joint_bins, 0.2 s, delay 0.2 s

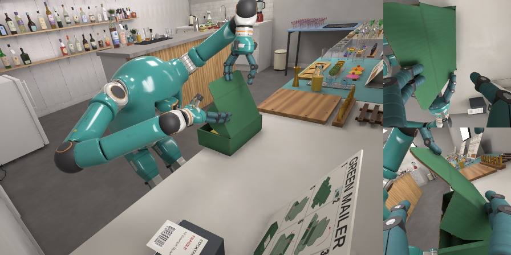R joints 69 75 -33 122 144 -37 49, 436 -37 978, -2 99 -16, 94 -4 -34, 126, tips 0 -75 145, 12 74 146, -12 75 146. L joints 150 59 -87 86 -52 92 51, 497 64 1068, -3 -19 -98, 98 -18 1, 80, tips 0 50 145, 12 -48 147, -12 -47 147. Torso joints 343. Base. Camera 915 -679 1326, -60 65 -47, 77 63 -11

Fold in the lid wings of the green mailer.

128 129 128 130 128 129 129 255 128 128 128 128 128 128 128 129 128 129 112 121 121 137 127 147 163 128 128 128 128 128 128 128 128 128 128 128 128 128
